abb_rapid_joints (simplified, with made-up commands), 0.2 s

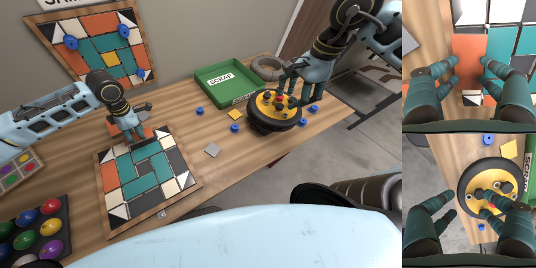R joints 97 86 -76 119 -80 107 -146, 374 -369 220, 1 0 -100, 100 1 1, 42, tips 19 -29 131, 19 29 131, -19 29 131, -19 -29 131. L joints 78 41 -83 102 81 -91 71, 469 146 68, 0 0 -100, -98 -20 0, 32, tips 18 24 131, 19 -24 131, -19 -24 131, -19 24 131. Torso joints 695. Base. Head -14 57. Camera 121 -18 531, 52 -13 -84, -25 -97 0
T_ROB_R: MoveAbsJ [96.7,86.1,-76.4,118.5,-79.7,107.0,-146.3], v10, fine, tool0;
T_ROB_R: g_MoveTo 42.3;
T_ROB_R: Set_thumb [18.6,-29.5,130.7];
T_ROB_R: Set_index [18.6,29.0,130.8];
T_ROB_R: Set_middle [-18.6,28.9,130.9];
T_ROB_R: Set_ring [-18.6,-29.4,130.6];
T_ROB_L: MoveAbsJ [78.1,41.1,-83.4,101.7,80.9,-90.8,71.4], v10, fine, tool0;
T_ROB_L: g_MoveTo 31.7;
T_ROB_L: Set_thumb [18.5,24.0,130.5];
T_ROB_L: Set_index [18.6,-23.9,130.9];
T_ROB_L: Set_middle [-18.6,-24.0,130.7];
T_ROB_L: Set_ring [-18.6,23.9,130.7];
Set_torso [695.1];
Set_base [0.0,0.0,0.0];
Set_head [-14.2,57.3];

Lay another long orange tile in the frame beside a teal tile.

T_ROB_R: g_MoveTo 42.2;
T_ROB_R: Set_thumb [18.6,-29.9,130.7];
T_ROB_R: Set_index [18.6,28.8,130.8];
T_ROB_R: Set_middle [-18.6,28.7,130.9];
T_ROB_R: Set_ring [-18.6,-30.2,130.6];
T_ROB_L: MoveAbsJ [77.7,40.5,-83.2,102.0,80.8,-90.6,75.4], v40, fine, tool0;
T_ROB_L: g_MoveTo 16.7;
T_ROB_L: Set_thumb [18.5,5.1,123.6];
T_ROB_L: Set_index [18.6,4.1,118.9];
T_ROB_L: Set_middle [-18.6,3.0,119.8];
T_ROB_L: Set_ring [-18.6,-4.0,119.7];
Set_base [-0.2,0.0,0.0];
Set_head [-14.1,57.3];
